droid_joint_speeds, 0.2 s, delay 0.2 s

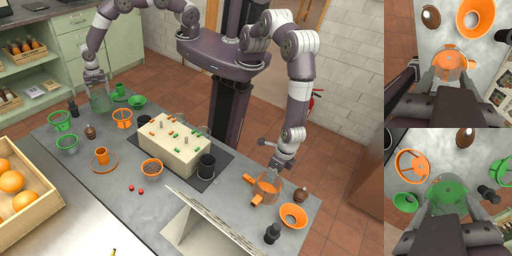R joints 23 58 20 67 0 35 -85, 503 -378 158, 0 0 -100, 88 -47 0, 82. L joints 54 50 29 82 1 19 34, 299 519 132, 0 0 -100, 100 -2 0, 62. Torso joints 860. Base. Camera 964 641 903, -56 -47 -68, -67 74 4

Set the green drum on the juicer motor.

[-0.42, -0.43, 0.07, 0.36, 0.02, 0.02, 0.95, 0.04, 0.00, 0.00, 0.00, 0.00, 0.00, 0.00, 0.00, 0.34, 0.000, 0.000, 0.000, 0.00]
